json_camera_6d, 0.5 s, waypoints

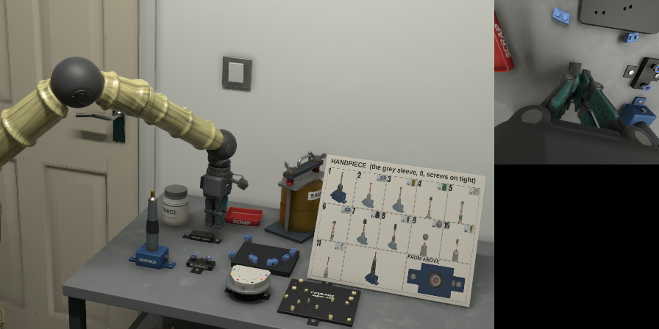R -92 162 1990, -9 94 34, -43 27 -86, 6. Base. Camera 896, 5 -94 -34
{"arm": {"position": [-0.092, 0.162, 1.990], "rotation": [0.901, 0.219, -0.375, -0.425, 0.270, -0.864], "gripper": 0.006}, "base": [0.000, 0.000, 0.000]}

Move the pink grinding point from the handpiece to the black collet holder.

{"arm": {"position": [-0.092, 0.171, 1.994], "rotation": [0.901, 0.218, -0.375, -0.425, 0.270, -0.864], "gripper": 0.000}, "base": [0.000, 0.000, 0.000]}
